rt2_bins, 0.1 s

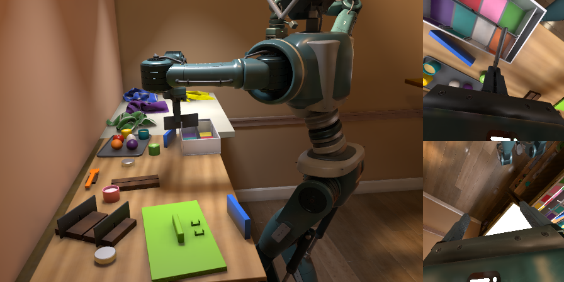R 296 -293 1160, 0 0 -100, 0 100 0, 110. L 449 180 982, 0 0 -100, -84 54 0, 3. Base. Camera -430 1154 1332, 57 -76 -32, -81 -59 -2

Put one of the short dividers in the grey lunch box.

0 128 128 128 128 128 128 0 135 111 128 127 127 121 255 128 128 128
